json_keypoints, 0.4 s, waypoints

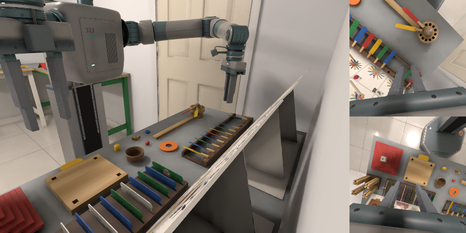R 443 -420 213, 0 0 -100, 0 100 0, 50. L 632 214 113, -1 0 -100, -64 77 1, 21. Base. Camera 809 -586 356, -45 81 -39, 87 49 2
{"right": {"points": [442.7, -420.3, 333.2, 443.1, -455.2, 213.2, 443.2, -385.5, 213.2]}, "left": {"points": [632.9, 213.9, 232.8, 618.6, 229.5, 112.9, 644.8, 198.2, 112.6]}, "base": [0.0, 0.0, 0.000]}

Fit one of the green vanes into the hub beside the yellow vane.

{"right": {"points": [443.0, -420.3, 333.0, 443.4, -455.1, 213.0, 443.4, -385.4, 213.0]}, "left": {"points": [715.5, 231.3, 199.1, 716.7, 251.6, 79.1, 713.2, 211.0, 79.1]}, "base": [0.0, -0.1, 0.000]}
